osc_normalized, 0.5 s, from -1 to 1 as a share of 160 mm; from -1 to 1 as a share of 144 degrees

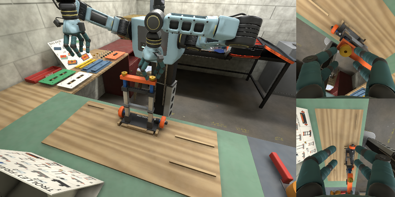R 463 -188 440, -2 0 -100, -97 -22 1, 40, tips 18 -28 131, 19 28 131, -19 28 131, -19 -28 131. L 355 131 364, -6 -6 -100, 75 -66 0, 35, tips 18 25 131, 19 -26 131, -19 -25 131, -19 26 131. Base. Camera 876 408 652, -71 -39 -58, -50 86 3

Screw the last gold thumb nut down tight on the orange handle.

[0.000, 0.000, 0.000, 0.000, 0.000, 0.000, 0.28, 0.000, 0.000, 0.000, 0.000, 0.000, 0.000, 0.000, 0.000, 0.000, 0.000, 0.000, 0.000, 0.113, -0.004, 0.001, -0.001, 0.000, 0.416, 0.37, 0.000, 0.000, 0.000, 0.000, 0.000, 0.000, 0.000, 0.000, 0.000, 0.000, 0.000, 0.000, 0.000, 0.000, 0.000]
